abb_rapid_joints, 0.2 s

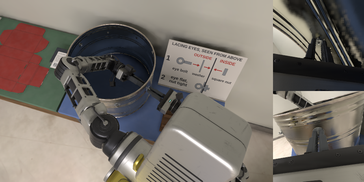R joints 48 4 -83 77 -26 22 -107, 358 250 205, -6 100 0, 100 6 -1, 6. L joints 73 74 -119 79 10 85 89, 358 303 207, 6 -100 0, 71 4 -70, 16. Torso joints 476. Base. Camera -7 46 1117, 32 25 -91, 64 -77 1
T_ROB_R: MoveAbsJ [47.5,4.4,-82.9,77.2,-25.6,22.0,-107.2], vmax, fine, tool0;
T_ROB_R: g_MoveTo 6.0;
T_ROB_L: MoveAbsJ [73.1,74.3,-119.0,78.9,10.0,84.8,89.3], vmax, fine, tool0;
T_ROB_L: g_MoveTo 15.5;
Set_torso [475.6];
Set_base [0.0,0.0,0.0];

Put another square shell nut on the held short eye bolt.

T_ROB_R: MoveAbsJ [47.6,3.3,-82.9,76.2,-25.7,22.0,-107.2], vmax, fine, tool0;
T_ROB_R: g_MoveTo 0.4;
T_ROB_L: g_MoveTo 0.0;
Set_base [-0.1,0.0,0.0];
